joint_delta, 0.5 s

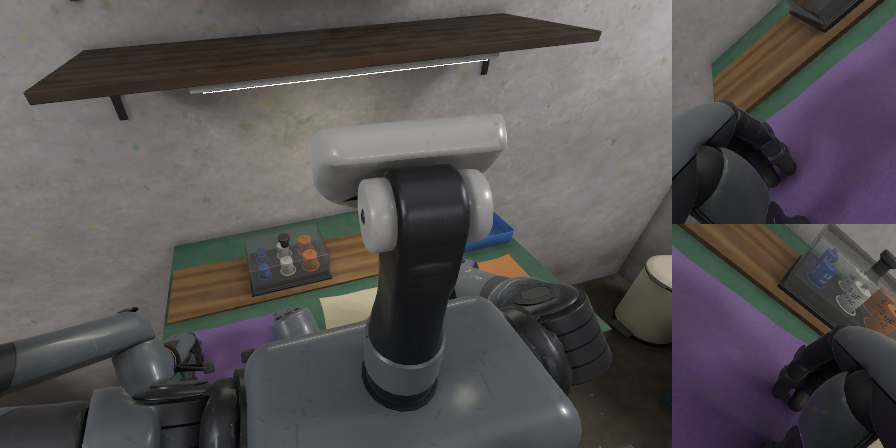R joints 53 21 -86 122 14 -105 105, 376 101 17, 2 1 -100, 100 0 2, 36, tips 16 20 124, 26 72 124, 6 72 124, -13 40 67. L joints 35 117 -64 141 -140 32 -104, 374 306 17, 3 -1 -100, -100 0 -3, 35, tips 17 -21 123, 26 -72 124, 6 -72 124, -13 -41 66. Torso joints 587. Base. Camera -110 88 715, 78 -18 -61, -25 -97 -4

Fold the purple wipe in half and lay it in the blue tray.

R500500497496498502501495t500502500i500498500m500499500r500500500 L499497499498493501505496t500499500i499501501m500501500r500500501 B500500500
